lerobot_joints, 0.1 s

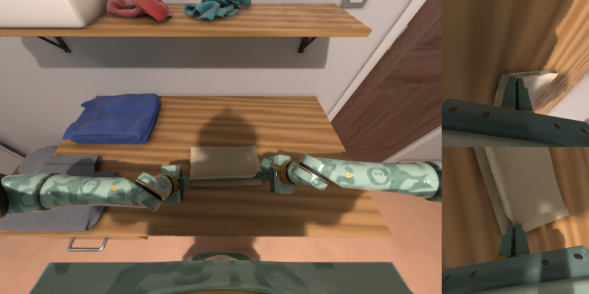R joints 66 56 -97 126 -161 57 -20, 405 -146 800, 36 37 -86, 93 -6 36, 4. L joints 58 46 -95 130 38 -85 31, 392 125 796, 52 -19 -83, 85 7 52, 2. Torso joints 301. Base. Head 0 54. Camera 153 0 1327, 58 0 -81, 0 -100 0
{"right_j1.pos": 66.3, "right_j2.pos": 55.9, "right_j3.pos": -97.0, "right_j4.pos": 125.8, "right_j5.pos": -160.8, "right_j6.pos": 57.0, "right_j7.pos": -20.1, "right_grip.pos": 4, "left_j1.pos": 58.3, "left_j2.pos": 46.4, "left_j3.pos": -95.3, "left_j4.pos": 130.1, "left_j5.pos": 38.2, "left_j6.pos": -85.4, "left_j7.pos": 31.0, "left_grip.pos": 2, "t1.pos": 301.3, "forward.pos": 0.0, "left.pos": 0.0, "turn_left.pos": 0.0, "pan.pos": 0.0, "tilt.pos": 54.3}

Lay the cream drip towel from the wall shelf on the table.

{"right_j1.pos": 65.8, "right_j2.pos": 56.0, "right_j3.pos": -97.1, "right_j4.pos": 125.8, "right_j5.pos": -161.4, "right_j6.pos": 56.8, "right_j7.pos": -19.8, "right_grip.pos": 1, "left_j1.pos": 57.6, "left_j2.pos": 46.3, "left_j3.pos": -95.5, "left_j4.pos": 130.1, "left_j5.pos": 37.3, "left_j6.pos": -85.7, "left_j7.pos": 31.4, "left_grip.pos": 1, "t1.pos": 301.3, "forward.pos": 0.0, "left.pos": 0.0, "turn_left.pos": 0.0, "pan.pos": 0.0, "tilt.pos": 54.3}
